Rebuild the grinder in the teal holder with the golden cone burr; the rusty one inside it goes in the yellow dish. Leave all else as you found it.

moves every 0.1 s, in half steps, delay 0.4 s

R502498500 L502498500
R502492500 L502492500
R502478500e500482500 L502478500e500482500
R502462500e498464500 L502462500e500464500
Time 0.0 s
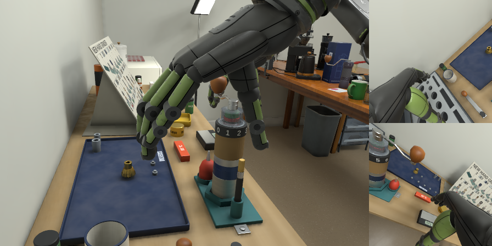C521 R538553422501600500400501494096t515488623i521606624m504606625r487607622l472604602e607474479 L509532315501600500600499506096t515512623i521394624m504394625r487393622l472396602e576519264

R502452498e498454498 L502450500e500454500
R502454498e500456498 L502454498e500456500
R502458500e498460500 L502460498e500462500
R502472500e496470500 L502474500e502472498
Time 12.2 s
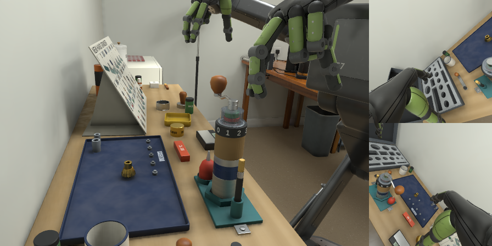C521 R519512424500600500417500444096t515488623i524605624m506606625r490540567l478539559e528484512 L538520333509596472597498526096t515512623i524395624m506394625r491460567l479461560e618504318

L513498505446552465500
L512496503442554463500e499470506
L514494503440554460500
L514492501439554456500
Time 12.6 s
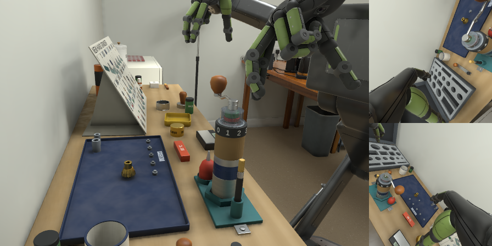C521 R519512424500600500417500444096t515488623i524605624m506606625r490540567l478539559e528484512 L541520333511578439598483496096t515512623i524395624m506394625r491460567l479461560e618499319

L510492503439554452500
L510492503437554450500
L511492505434554446500e503466508
L509494505434552444500e503464510
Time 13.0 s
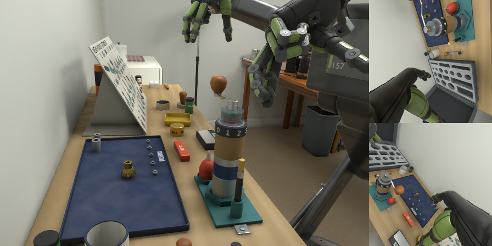C521 R519512424500600500417500444096t515488623i524605624m506606625r490540567l478539559e528484512 L543518332497542410582449474096t515512623i524395624m506394625r491460567l479461560e618493320

L509494507436548444500
L511496509438546442500
L511498509438544440500
L511502509438542440500
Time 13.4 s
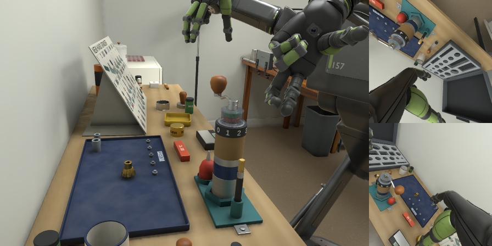C521 R519512424500600500417500444096t515488623i524605624m506606625r490540567l478539559e528484512 L543515333463499407538409486096t515512623i524395624m506394625r491460567l479461560e618486322

L511506509440540442500
L513508511444536441500
L515510509446532443500
L517512506448530445500
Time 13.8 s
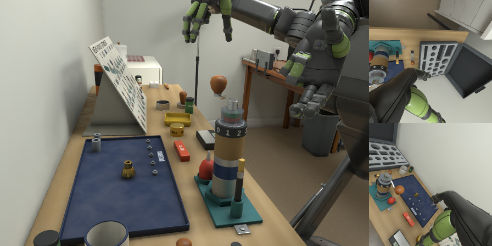C521 R519512424500600500417500444096t515488623i524605624m506606625r490540567l478539559e528484512 L544514336430484430497403526096t515512623i524395624m506394625r491460567l479461560e620480324

L518514504451528447500
L520514504455524450500e507482507
L520514504459520454500e505486506
L520514502462518458500e505486506
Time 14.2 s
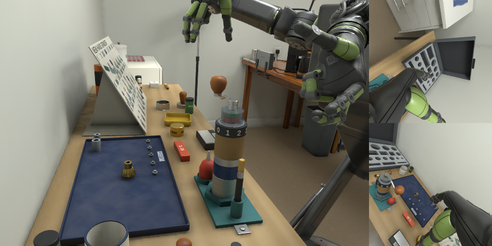C521 R519512424500600500417500444096t515488623i524605624m506606625r490540567l478539559e528484512 L546517338411495456471430565096t515512623i524395624m506394625r491460567l479461560e621474326

L520514500466518461500e507486505
L518512498470514465500e507486505
L518510498475512470500e505488506
L516508498479510474500e506490503
